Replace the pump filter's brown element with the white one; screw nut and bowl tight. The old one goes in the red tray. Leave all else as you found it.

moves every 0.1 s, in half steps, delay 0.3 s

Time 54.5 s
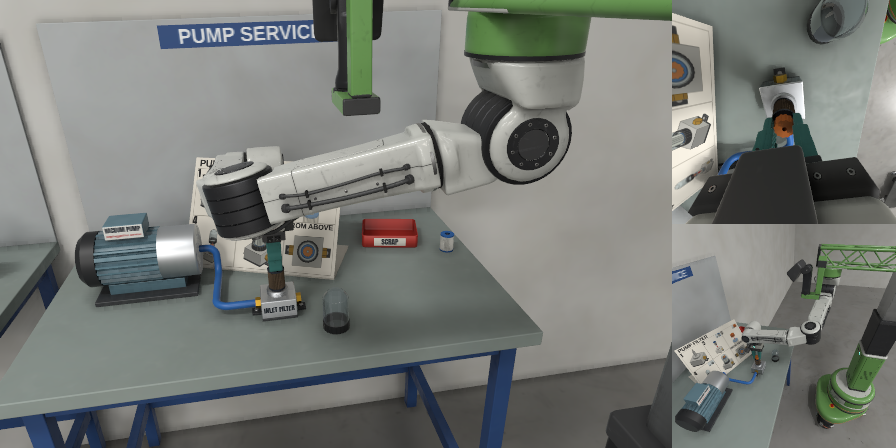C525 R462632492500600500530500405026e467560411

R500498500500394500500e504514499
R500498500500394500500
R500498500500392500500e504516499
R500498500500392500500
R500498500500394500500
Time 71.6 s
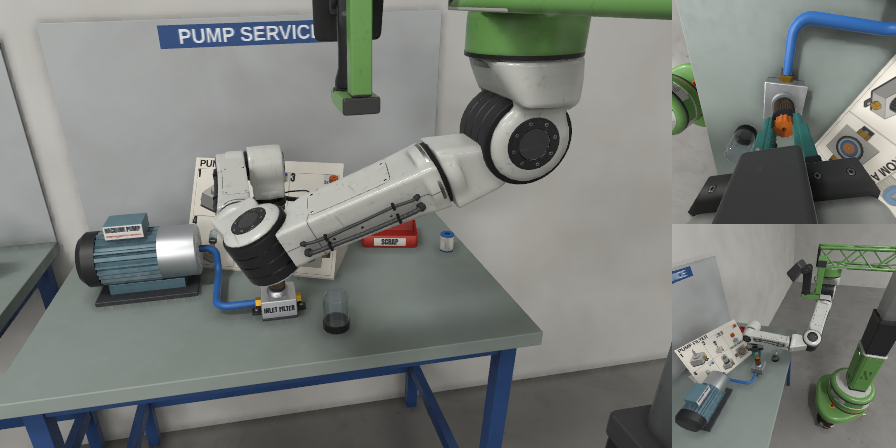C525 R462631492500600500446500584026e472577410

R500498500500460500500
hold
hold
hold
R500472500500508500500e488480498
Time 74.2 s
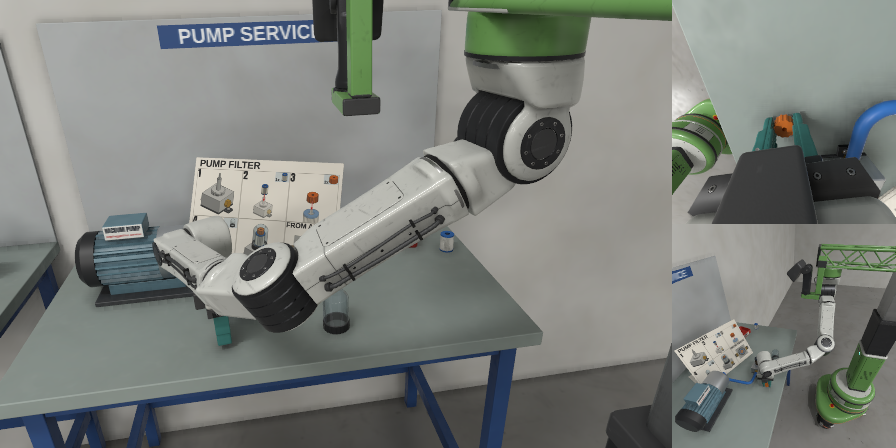C525 R437659462501600500473500596026e478584393

R500500500
hold
hold
hold
R500500500500500500530
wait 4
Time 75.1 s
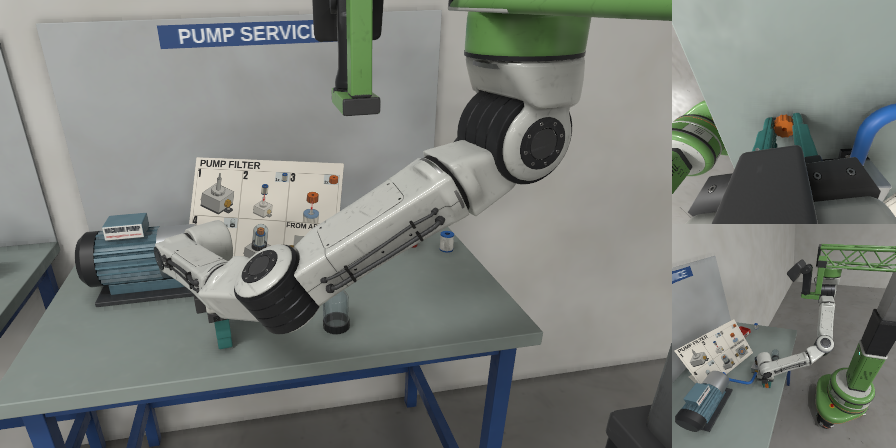C525 R437660462500600500473500596026e479585393

hold
hold
hold
R500486500500506500500
R500462500500512500500
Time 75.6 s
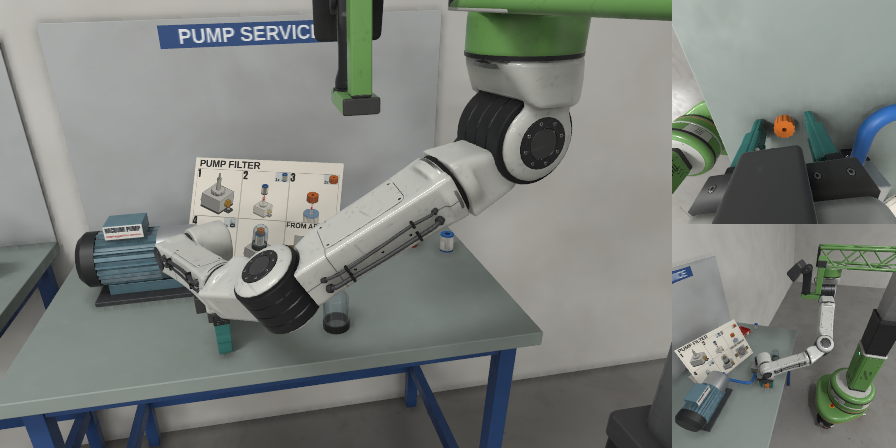C525 R437660462500600500473500596056e479585393

R507438505505522507500
R523424518511536516500e495470457
R539424531514546523500
R552430539514550527500
R563438545513548529500
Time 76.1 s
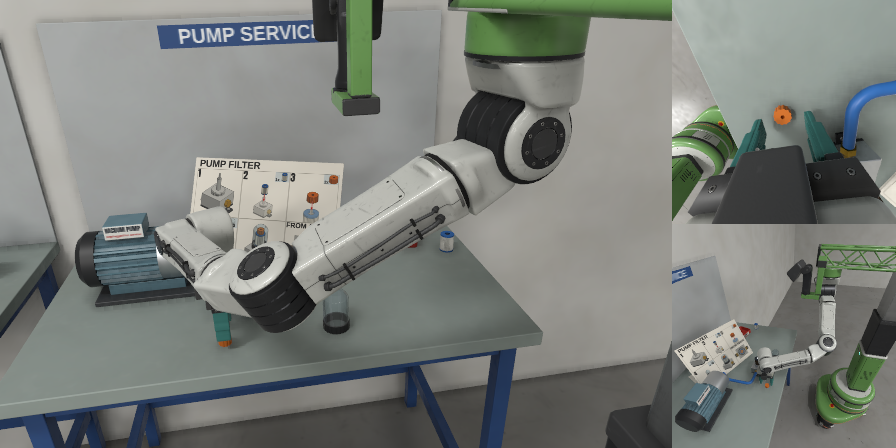C525 R438651463497600503485497599056e478582390

R569444550511548530500
R568448552509548532500e491476494
R568450552506546534500
R561468557504544535500
R544496564503540533500
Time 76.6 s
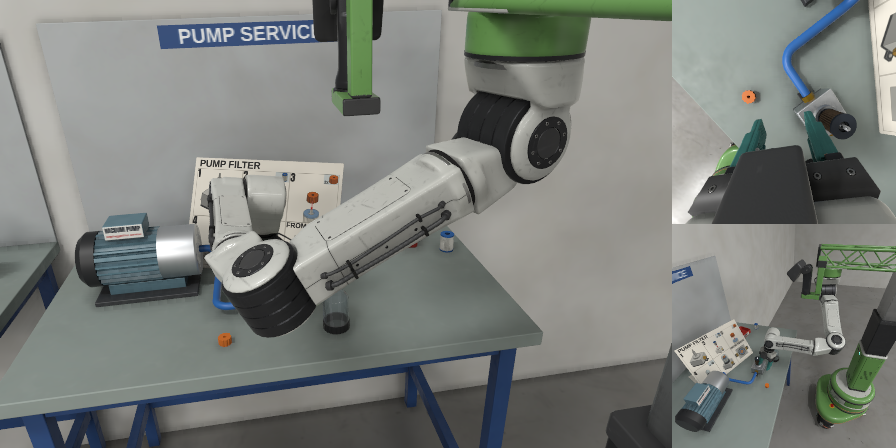C525 R454633475475595521533488594056e478577381

R516528560502530525500
R486556544500514512500e498520534
R473562530e504524527
R474552520e505520519
R484534511
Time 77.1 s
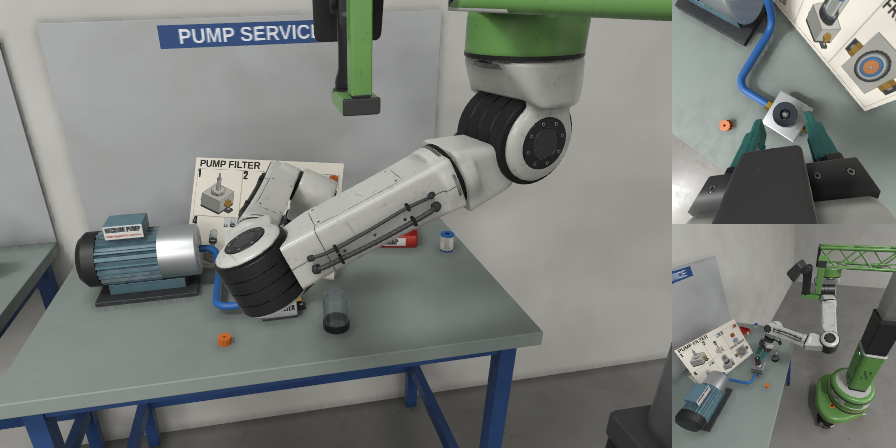C525 R464632490460585535565499576056e475574387

R493514505
hold
hold
hold
R500500500500500500494
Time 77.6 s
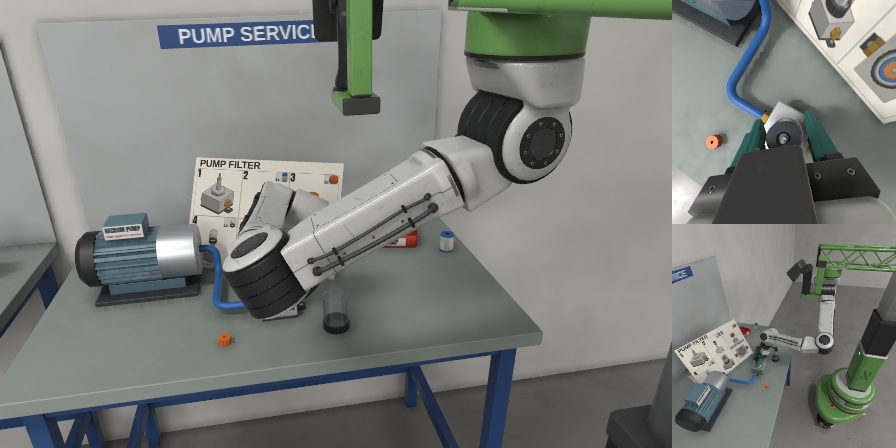C525 R460642494460585534565500576056e475579393

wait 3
R500498500500500500494
R500498500500500500494
R500500500500500500494
R500500500500500500494
R500500498500500500494
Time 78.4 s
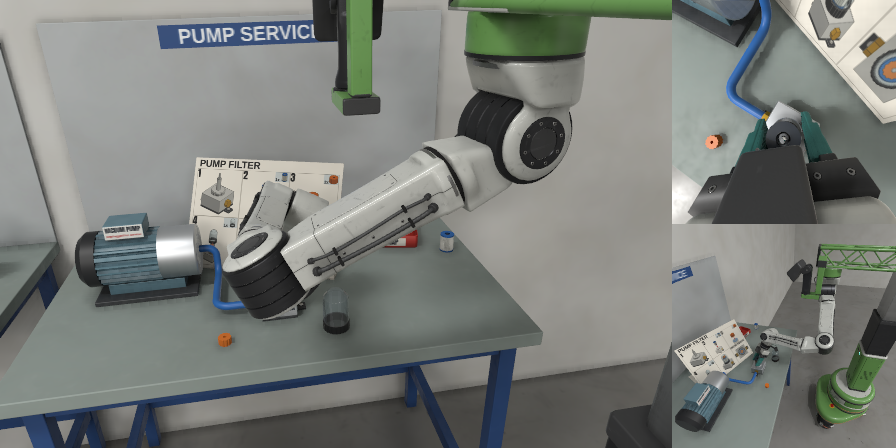C525 R460642494460585534565500576044e475579393

hold
R500500500500500500494
hold
R500484500
R500456500
R500426500
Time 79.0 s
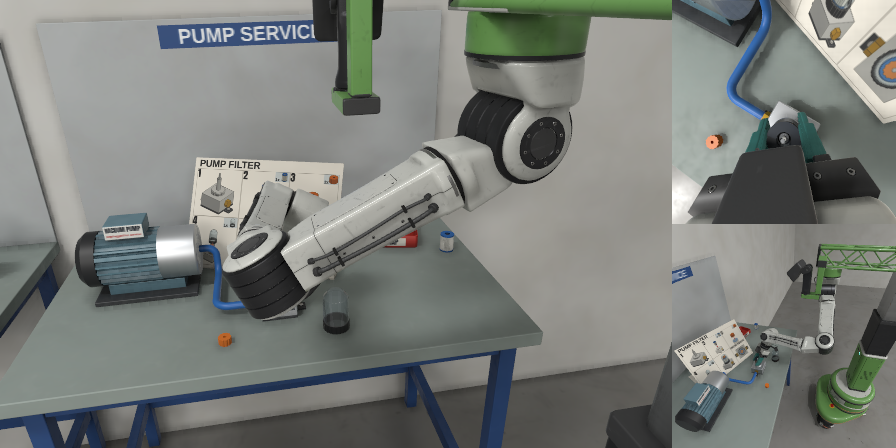C525 R460642494460585534565500576039e475579392

R500406500e478450498
R509400506500504500500e477442506
R523404518498508500500e477446518
R545426536498512498500e481460541
R568458556498516498500e483478562
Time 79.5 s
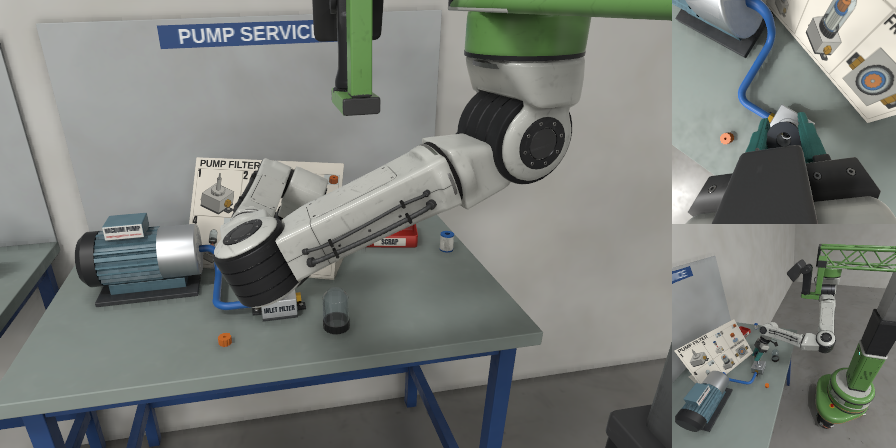C525 R459628494460585535565500576039e472572392

R582484567498518500500
R589500572498518500500
R590508570498518498500
R588512570498518498500e507508590
R587514572500518498500e511506589
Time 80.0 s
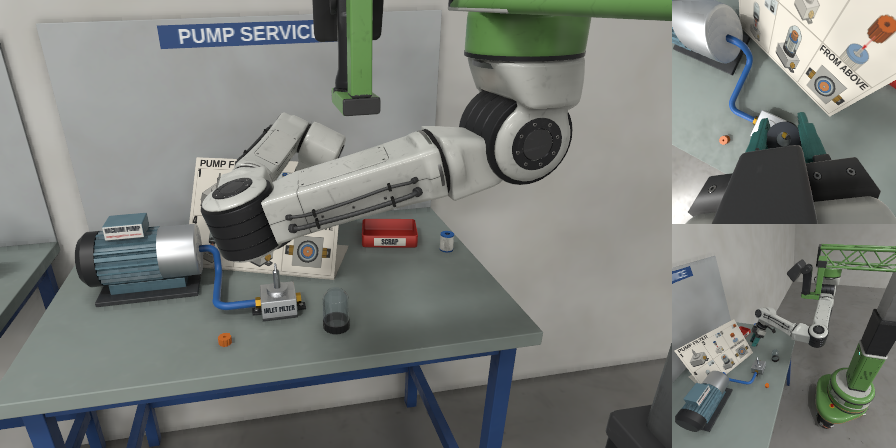C525 R474612506465586538574500568039e468563405

R587516572500518500500e517508590
R585518573500518500500e523512589
R581518575500518500500e529510590
R580516578500518498500e534510587
R578516580502518498500e539508584
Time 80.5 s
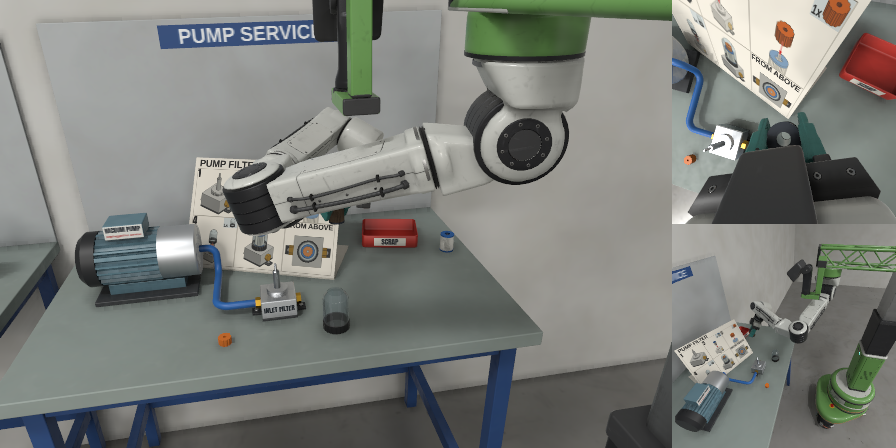C525 R498615525473587542584500554039e470566430

R573516583502520500500
R566516588502520500500
R561516594502518500500
R553516596504518501500e554498576
R546518599504518501500e555496570
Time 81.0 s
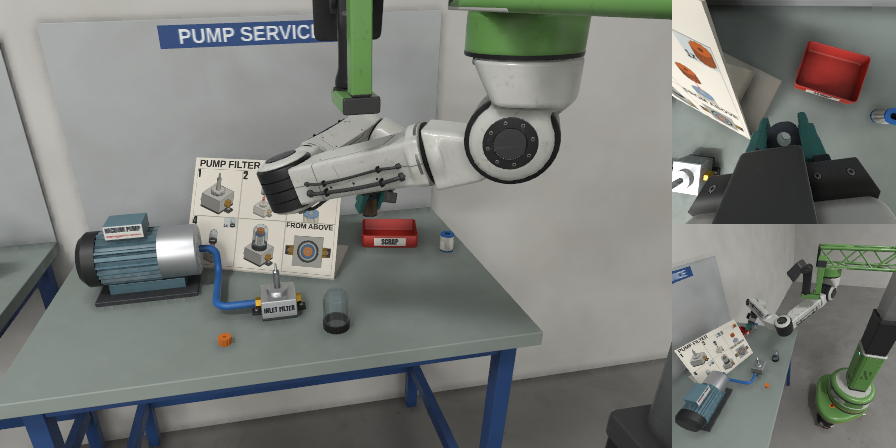C525 R519620547481587546592500539039e480568454

R540522600504518501500e562504565
R537538595504518501500e565512558
R531558582504518501500e565520548
R521572558504516501500e554528529
R509574530504510501500e537532510
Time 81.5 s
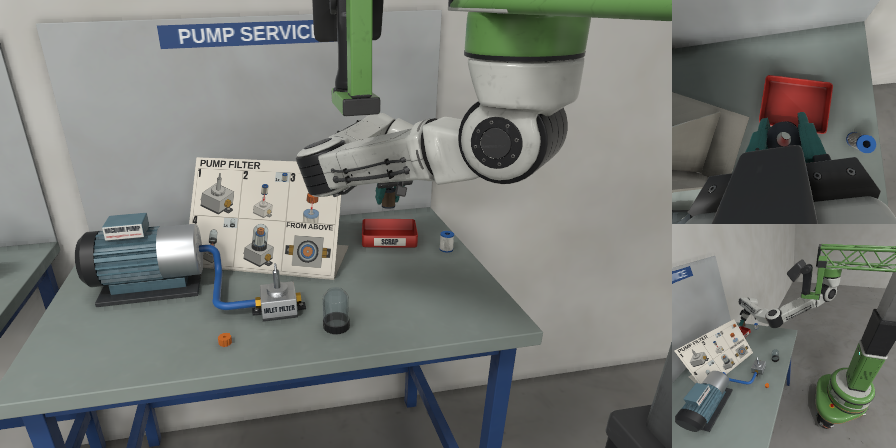C525 R533626573488586549597500523039e496569474

R500558510504506501500e520528499
hold
R498504500
hold
hold
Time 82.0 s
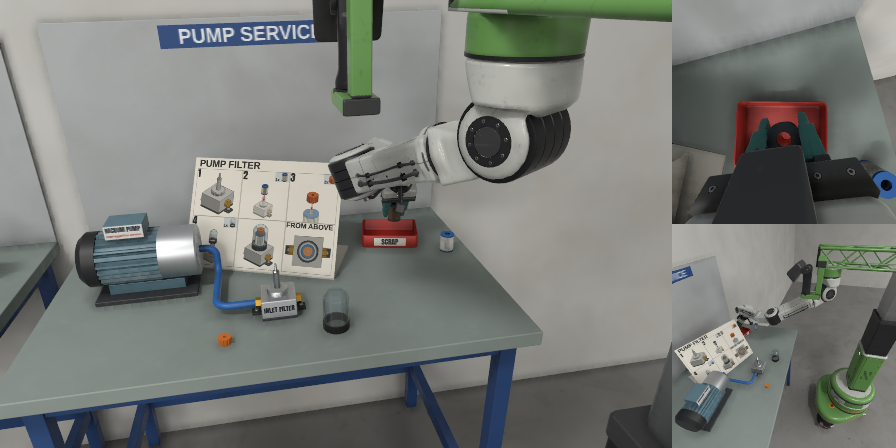C525 R538643586494585553599500511039e509575482

R498522498
R498542498
R500550500
R500544500
R500534500
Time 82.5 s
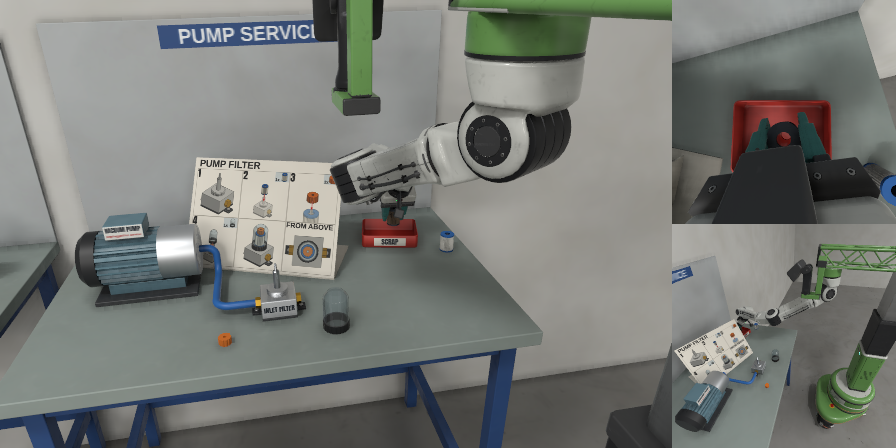C525 R538647586494585553599500511039e510576481

R500522500
R500508500
R500502498
hold
hold
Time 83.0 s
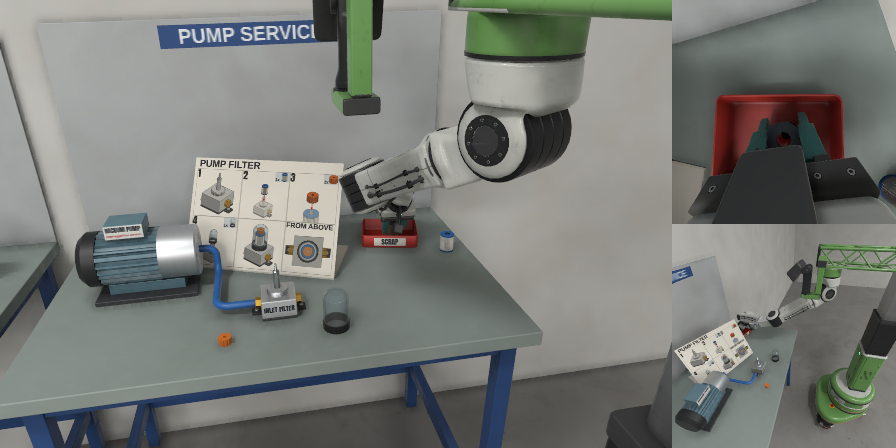C525 R538656586494585553599500511039e514581481

R500500500500500500521
hold
hold
hold
hold
hold
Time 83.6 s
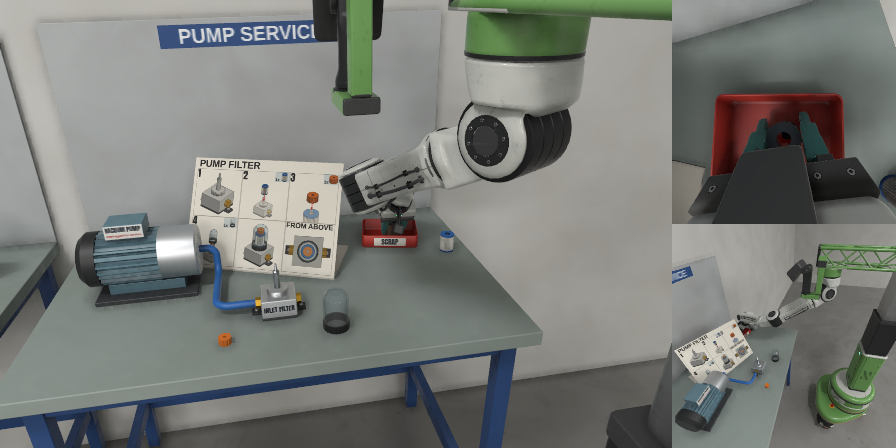C525 R538657586494585553599500511048e514582481

R500494500
R500470500
R502442498e474472500
R509420493500502500500e466462498
R521416483498506500500e466464496
